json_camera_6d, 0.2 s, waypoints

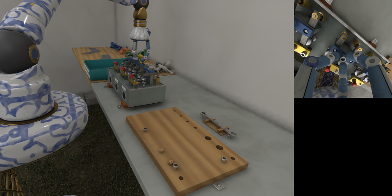R -40 -194 902, -5 91 41, 54 37 -75, 18, tips 0 -17 147, 15 9 147, -14 8 146. Base. Camera 354, 4 -91 -41
{"arm": {"position": [-0.040, -0.194, 0.902], "rotation": [0.838, -0.184, 0.514, 0.543, 0.368, -0.755], "gripper": 0.018, "thumb": [0.000, -0.017, 0.147], "index": [0.015, 0.009, 0.147], "middle": [-0.014, 0.008, 0.146]}, "base": [0.000, 0.000, 0.000]}

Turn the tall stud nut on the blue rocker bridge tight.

{"arm": {"position": [-0.040, -0.195, 0.902], "rotation": [0.479, -0.343, 0.808, 0.877, 0.236, -0.419], "gripper": 0.020, "thumb": [0.000, -0.018, 0.147], "index": [0.016, 0.009, 0.147], "middle": [-0.015, 0.009, 0.146]}, "base": [0.000, 0.000, 0.000]}
